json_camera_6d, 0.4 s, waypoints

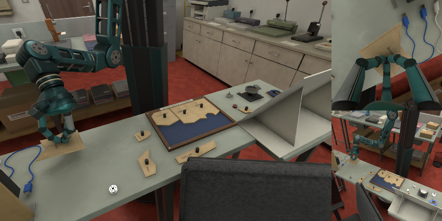R -316 83 526, -9 92 38, -88 -25 40, 6, tips 0 -11 152, 10 6 152, -10 6 152. Base. Camera 463, -3 -80 -60
{"arm": {"position": [-0.316, 0.083, 0.526], "rotation": [-0.461, 0.299, -0.836, -0.883, -0.252, 0.396], "gripper": 0.006, "thumb": [0.000, -0.011, 0.152], "index": [0.010, 0.006, 0.152], "middle": [-0.010, 0.006, 0.152]}, "base": [0.000, 0.000, 0.000]}

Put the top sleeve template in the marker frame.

{"arm": {"position": [-0.318, 0.080, 0.513], "rotation": [0.098, 0.215, -0.972, -0.985, -0.118, -0.126], "gripper": 0.000, "thumb": [0.000, 0.002, 0.145], "index": [-0.008, -0.004, 0.141], "middle": [0.006, -0.004, 0.142]}, "base": [0.000, 0.000, 0.000]}
